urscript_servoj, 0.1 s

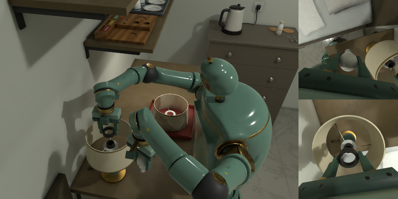R joints 120 0 -91 55 -117 125 -65, 566 9 299, 0 0 -100, -98 20 0, 55. L joints 147 45 -111 112 159 -111 144, 427 203 325, 0 0 -100, 72 -69 0, 43. Torso joints 251. Base. Camera 450 787 1083, -6 -78 -62, -100 6 1
servoj([2.1027, -0.0061, -1.5855, 0.9603, -2.0506, 2.1764, -1.1414]) # right
rq_move(128) # right
servoj([2.5644, 0.7867, -1.9343, 1.9551, 2.7819, -1.9379, 2.5077]) # left
rq_move(155) # left
set_torso([0.251])
set_base([0.000, 0.000, 0.0000])

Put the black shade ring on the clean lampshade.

servoj([2.0928, -0.0014, -1.5948, 0.9760, -2.0390, 2.1508, -1.5467]) # right
rq_move(163) # right
servoj([2.5670, 0.7867, -1.9341, 1.9547, 2.7844, -1.9398, 2.5083]) # left
rq_move(172) # left
set_base([0.000, 0.000, -0.0005])
